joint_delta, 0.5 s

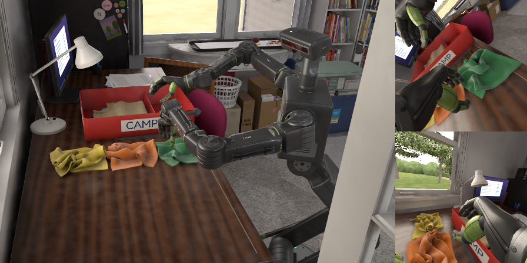R joints 111 42 -115 105 22 -47 127, 638 -116 263, 55 43 -71, 83 -29 47, 45, tips 15 17 124, 21 77 125, 4 77 125, -13 77 122, -28 79 110. L joints 81 30 -77 85 93 -60 -19, 535 27 134, 1 -4 -100, -34 94 -4, 50, tips 15 -14 125, 21 -79 126, 4 -79 126, -12 -79 122, -28 -82 110. Torso joints 345. Base. Camera 184 1517 956, 14 -88 -45, -98 -18 5

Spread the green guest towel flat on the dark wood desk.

R445448633647747172415499t500500500i500500500r500500500l500500500 L500500500500500500500501t500501500i500500500m500500500r500500500l500500500 B500500500
